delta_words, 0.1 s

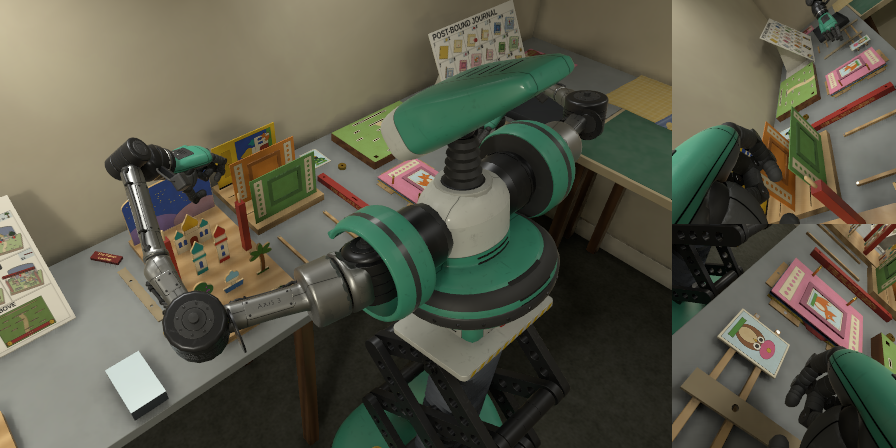R 449 957 1363, 0 100 -1, -76 -1 -65, 15, tips 17 26 106, 17 68 107, 6 43 74, -10 40 66, -21 39 60. L -264 730 890, 15 96 22, -56 26 -78, 17, tips 17 -24 107, 17 -69 108, 6 -43 74, -10 -41 66, -21 -39 60. Base. Camera 992, 0 68 73, 100 0 0

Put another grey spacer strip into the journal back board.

R right 1 down 21 tipaway 0 open 1t500500500i500500500m500500500r500500500l500500500 L right 0 open 1i500500500m500500500r500500499l500500500 B500500500
